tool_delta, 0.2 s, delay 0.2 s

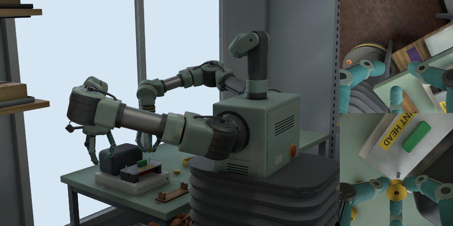R -98 519 1800, 0 100 0, -85 0 53, 22, tips 0 -19 146, 16 10 146, -17 9 146. L -256 462 1498, 0 100 0, -74 0 67, 36, tips 0 26 147, 22 -13 146, -22 -13 147. Base. Camera 658, -1 20 98, 100 3 0

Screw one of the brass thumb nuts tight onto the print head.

R502501524500500500485t500510495i488494495m512493494 L500500500500500500499t500500500i500500500m500500500 B500500500
